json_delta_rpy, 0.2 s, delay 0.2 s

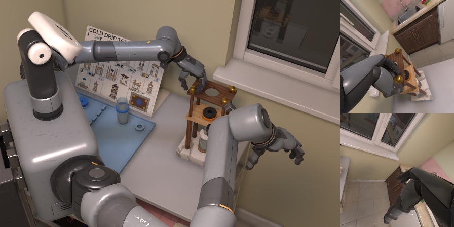R 543 -224 1395, 0 0 -100, 100 0 0, 96, tips 17 -13 122, 29 106 123, 6 107 125, -18 107 121. L 593 309 1160, -2 1 -100, -86 51 2, 24, tips 17 -27 123, 26 -69 124, 6 -66 124, -13 -42 57. Base. Camera -14 -780 2315, 30 62 -72, 91 -40 3

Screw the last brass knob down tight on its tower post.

{"left": {"position": {"x": 0.1, "y": -0.2, "z": 0.6}, "rotation": {"roll": 0.1, "pitch": -0.2, "yaw": 23.3}, "grip": 0.21, "index": {"index_x": -0.1, "index_y": 1.0, "index_z": 0.3}, "middle": {"middle_x": 0.0, "middle_y": 1.2, "middle_z": 0.1}}}
